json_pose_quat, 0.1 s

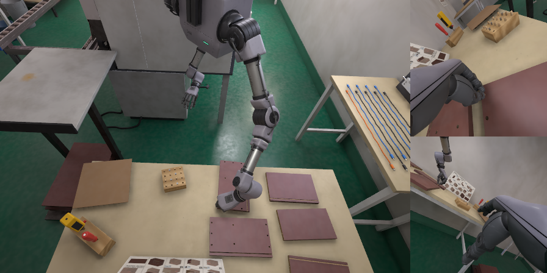R 60 -95 858, 51 34 -79, 66 44 62, 96, tips 15 -12 123, 26 105 124, 5 106 125, -16 106 122, -40 102 103. L 337 526 805, 0 0 -100, -86 52 0, 0, tips 15 -40 124, 21 -51 125, 5 -54 124, -12 -43 56, -28 -40 51. Base. Camera 673 727 1855, -41 -45 -79, -77 64 3
{"right": {"position": [0.060, -0.095, 0.858], "rotation": [0.154, 0.447, 0.833, 0.286], "gripper": 0.096, "thumb": [0.015, -0.012, 0.123], "index": [0.026, 0.105, 0.124], "middle": [0.005, 0.106, 0.125], "ring": [-0.016, 0.106, 0.122], "little": [-0.040, 0.102, 0.103]}, "left": {"position": [0.337, 0.526, 0.805], "rotation": [0.000, 0.491, -0.871, -0.001], "gripper": 0.000, "thumb": [0.015, -0.040, 0.124], "index": [0.021, -0.051, 0.125], "middle": [0.005, -0.054, 0.124], "ring": [-0.012, -0.043, 0.056], "little": [-0.028, -0.040, 0.051]}, "base": [0.000, 0.000, 0.000]}

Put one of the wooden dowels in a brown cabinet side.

{"left": {"position": [0.337, 0.526, 0.802], "thumb": [0.015, -0.048, 0.121], "index": [0.021, -0.048, 0.124], "middle": [0.005, -0.048, 0.121], "little": [-0.028, -0.041, 0.051]}}
